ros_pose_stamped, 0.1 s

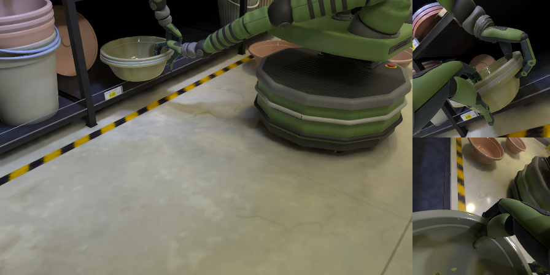R 330 -699 237, 27 -13 -95, -85 43 -30, 8, tips 14 23 148, 23 46 144, 6 46 144. L 424 -608 243, 16 -62 -77, -18 74 -64, 75, tips 15 4 144, 24 -86 144, 7 -86 144. Camera 1478 771 892, -59 -62 -52, -72 69 -1
right_pose: {position: {x: 0.3301, y: -0.6988, z: 0.2373}, orientation: {x: -0.520, y: 0.841, z: -0.128, w: 0.081}}
right_gripper: {position: 0.0083}
right_thumb: {thumb_x: 0.0140, thumb_y: 0.0227, thumb_z: 0.1481}
right_index: {index_x: 0.0234, index_y: 0.0460, index_z: 0.1439}
right_middle: {middle_x: 0.0057, middle_y: 0.0462, middle_z: 0.1440}
left_pose: {position: {x: 0.4242, y: -0.6082, z: 0.2434}, orientation: {x: -0.115, y: 0.933, z: -0.339, w: 0.043}}
left_gripper: {position: 0.0753}
left_thumb: {thumb_x: 0.0152, thumb_y: 0.0044, thumb_z: 0.1443}
left_index: {index_x: 0.0236, index_y: -0.0860, index_z: 0.1441}
left_middle: {middle_x: 0.0065, middle_y: -0.0858, middle_z: 0.1441}

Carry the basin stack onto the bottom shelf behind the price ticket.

right_pose: {position: {x: 0.3303, y: -0.6989, z: 0.2381}, orientation: {x: -0.521, y: 0.839, z: -0.131, w: 0.082}}
right_gripper: {position: 0.0000}
right_thumb: {thumb_x: 0.0163, thumb_y: 0.0546, thumb_z: 0.1445}
right_index: {index_x: 0.0165, index_y: 0.0219, index_z: 0.1306}
right_middle: {middle_x: 0.0053, middle_y: 0.0369, middle_z: 0.1396}
left_pose: {position: {x: 0.4244, y: -0.5875, z: 0.2840}, orientation: {x: -0.115, y: 0.933, z: -0.340, w: 0.044}}
left_gripper: {position: 0.0757}
left_thumb: {thumb_x: 0.0155, thumb_y: 0.0050, thumb_z: 0.1443}
left_index: {index_x: 0.0236, index_y: -0.0866, index_z: 0.1441}
left_middle: {middle_x: 0.0066, middle_y: -0.0856, middle_z: 0.1441}
